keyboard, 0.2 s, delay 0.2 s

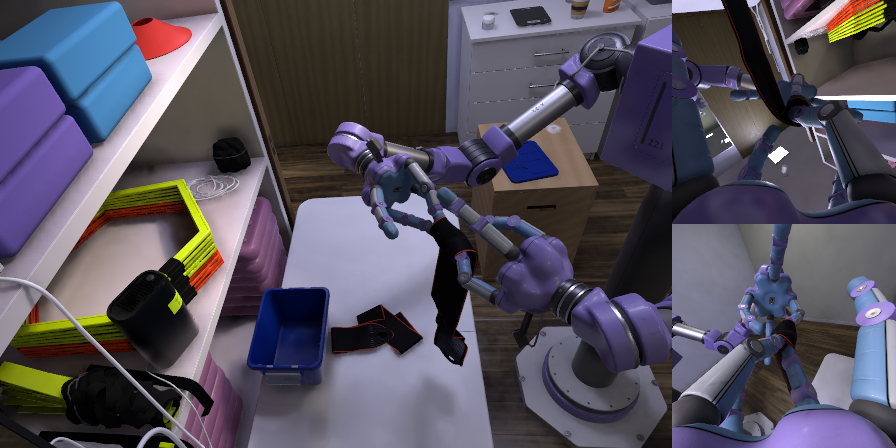R 92 588 578, 53 14 -83, -48 86 -16, 0, tips 0 -11 182, 116 0 177, 0 7 182, -116 0 177. L 145 586 533, -54 14 83, -74 40 -55, 24, tips 0 22 179, 146 0 157, 0 -22 179, -146 0 158. Camera 1140, -10 69 71, 99 15 0

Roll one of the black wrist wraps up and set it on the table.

L> x1
